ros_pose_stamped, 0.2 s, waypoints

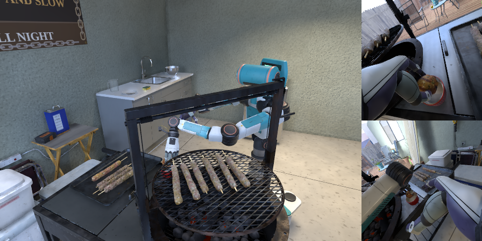R 540 -40 233, 15 81 -56, 96 -26 -12, 93, tips 15 -10 122, 24 103 119, 6 105 123, -8 32 78, -18 33 71. L 715 111 95, 15 -5 -99, -33 -94 0, 35, tips 15 -18 122, 23 -69 123, 7 -67 123, -9 -31 76, -18 -32 69. Camera 936 1171 781, -26 -89 -38, -95 29 -4
right_pose: {position: {x: 0.5404, y: -0.0396, z: 0.2329}, orientation: {x: -0.719, y: -0.512, z: -0.338, w: 0.326}}
right_gripper: {position: 0.0931}
right_thumb: {thumb_x: 0.0150, thumb_y: -0.0099, thumb_z: 0.1220}
right_index: {index_x: 0.0239, index_y: 0.1032, index_z: 0.1191}
right_middle: {middle_x: 0.0061, middle_y: 0.1051, middle_z: 0.1229}
right_ring: {ring_x: -0.0085, ring_y: 0.0316, ring_z: 0.0784}
right_little: {little_x: -0.0183, little_y: 0.0326, little_z: 0.0705}
left_pose: {position: {x: 0.7151, y: 0.1114, z: 0.0953}, orientation: {x: 0.983, y: -0.168, z: 0.076, w: 0.012}}
left_gripper: {position: 0.0351}
left_thumb: {thumb_x: 0.0152, thumb_y: -0.0176, thumb_z: 0.1221}
left_index: {index_x: 0.0234, index_y: -0.0687, index_z: 0.1234}
left_middle: {middle_x: 0.0066, middle_y: -0.0668, middle_z: 0.1234}
left_ring: {ring_x: -0.0091, ring_y: -0.0309, ring_z: 0.0763}
left_little: {little_x: -0.0185, little_y: -0.0315, little_z: 0.0686}

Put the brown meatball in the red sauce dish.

right_pose: {position: {x: 0.5406, y: -0.0395, z: 0.2326}, orientation: {x: -0.719, y: -0.512, z: -0.338, w: 0.326}}
right_thumb: {thumb_x: 0.0148, thumb_y: -0.0097, thumb_z: 0.1220}
right_index: {index_x: 0.0240, index_y: 0.1033, index_z: 0.1191}
right_middle: {middle_x: 0.0054, middle_y: 0.1051, middle_z: 0.1229}
right_ring: {ring_x: -0.0083, ring_y: 0.0310, ring_z: 0.0789}
right_little: {little_x: -0.0178, little_y: 0.0324, little_z: 0.0711}
left_pose: {position: {x: 0.7149, y: 0.1120, z: 0.0722}, orientation: {x: 0.983, y: -0.168, z: 0.077, w: 0.012}}
left_gripper: {position: 0.0207}
left_thumb: {thumb_x: 0.0154, thumb_y: -0.0219, thumb_z: 0.1215}
left_index: {index_x: 0.0229, index_y: -0.0668, index_z: 0.1228}
left_middle: {middle_x: 0.0064, middle_y: -0.0650, middle_z: 0.1227}
left_ring: {ring_x: -0.0093, ring_y: -0.0309, ring_z: 0.0758}
left_little: {little_x: -0.0177, little_y: -0.0319, little_z: 0.0689}
